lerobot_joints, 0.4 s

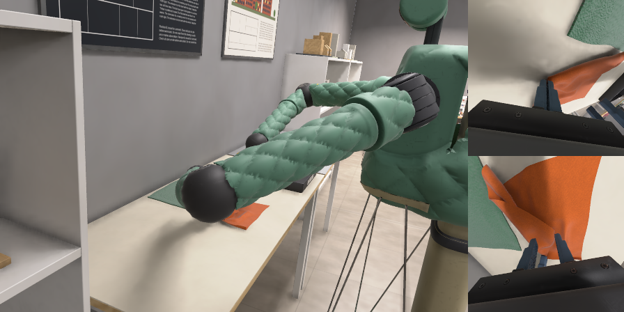R joints 83 28 -110 116 61 -61 -6, 619 52 82, 16 20 -97, -96 -20 -20, 35. L joints 57 55 -85 109 -89 55 51, 639 184 23, -10 -52 -85, 15 -85 50, 2. Torso joints 781. Base. Camera 5 1236 618, 47 -84 -28, -86 -50 8
{"right_j1.pos": 82.7, "right_j2.pos": 27.7, "right_j3.pos": -110.4, "right_j4.pos": 116.2, "right_j5.pos": 61.1, "right_j6.pos": -61.3, "right_j7.pos": -5.7, "right_grip.pos": 32, "left_j1.pos": 56.6, "left_j2.pos": 55.3, "left_j3.pos": -84.5, "left_j4.pos": 108.8, "left_j5.pos": -88.8, "left_j6.pos": 55.0, "left_j7.pos": 51.0, "left_grip.pos": 2, "t1.pos": 781.0, "forward.pos": 0.0, "left.pos": 0.0, "turn_left.pos": 0.0}

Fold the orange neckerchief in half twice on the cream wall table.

{"right_j1.pos": 79.8, "right_j2.pos": 34.6, "right_j3.pos": -114.9, "right_j4.pos": 119.9, "right_j5.pos": 34.5, "right_j6.pos": -44.8, "right_j7.pos": -22.1, "right_grip.pos": 32, "left_j1.pos": 56.5, "left_j2.pos": 55.3, "left_j3.pos": -84.5, "left_j4.pos": 108.6, "left_j5.pos": -88.7, "left_j6.pos": 55.0, "left_j7.pos": 50.8, "left_grip.pos": 0, "t1.pos": 781.4, "forward.pos": 0.0, "left.pos": 0.0, "turn_left.pos": 0.0}
